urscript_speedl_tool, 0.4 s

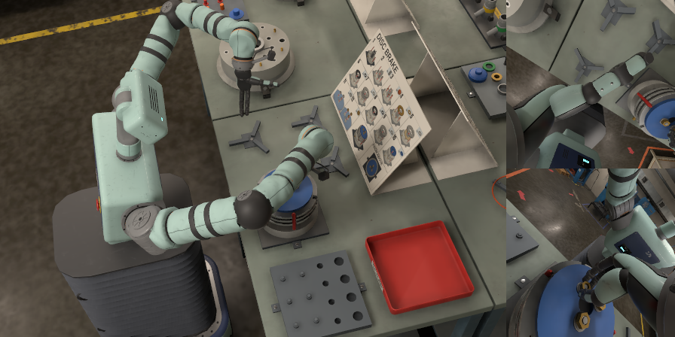R -24 1513 1027, 0 100 -1, -97 0 -23, 10, tips 12 27 104, 19 51 105, 3 49 105. L -121 1433 1277, 0 41 -91, 19 -89 -41, 71, tips 101 -4 42, 19 -89 104, 4 -85 108. Base. Camera 2545, -6 80 59, 100 7 0

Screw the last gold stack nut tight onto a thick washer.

speedl(in_tool([-0.001, 0.005, 0.002, 0.01, 0.00, 2.07]), a=5) # right
rq_move(255) # right
set_thumb([0.000, -0.003, 0.002]) # right
set_index([-0.002, 0.005, 0.000]) # right
set_middle([0.002, 0.002, 0.001]) # right
speedl(in_tool([0.000, 0.000, 0.001, 0.00, 0.00, 0.00]), a=5) # left
rq_move(29) # left
set_thumb([0.000, 0.000, 0.000]) # left
set_index([0.000, 0.000, 0.000]) # left
set_middle([0.000, 0.000, 0.000]) # left
set_base([0.000, 0.000, 0.000])
